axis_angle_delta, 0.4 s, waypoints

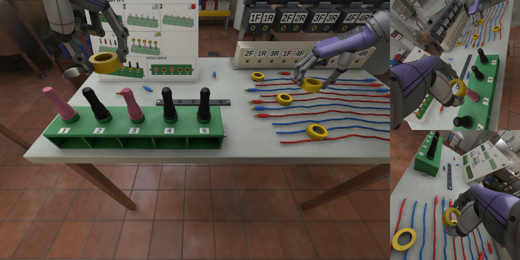R 582 -335 922, -1 0 -100, 39 92 0, 45, tips 14 17 124, 23 76 125, 7 76 125, -11 43 56. L 481 167 1036, 0 0 -100, -71 70 0, 44, tips 15 -17 124, 23 -74 125, 6 -76 125, -10 -43 56. Base. Head 0 50. Camera 199 0 1166, 64 0 -77, 0 -100 0

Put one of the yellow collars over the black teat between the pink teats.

right position: 0.0 -0.1 0.1; rotation: -0.04 -0.70 -0.71 0.7; gripper: 3.0; thumb: 0.2 1.5 -0.3; index: -0.1 -0.8 -0.2; middle: 0.0 -0.7 -0.1; ring: 0.1 -0.1 0.1
left position: 0.0 1.2 0.2; rotation: 0.62 0.18 -0.76 0.4; gripper: 2.9; thumb: 0.1 -1.5 -0.3; index: -0.1 0.6 -0.1; middle: 0.0 0.8 -0.2; ring: 0.0 0.0 0.0
base: 0.0 0.0 0.0
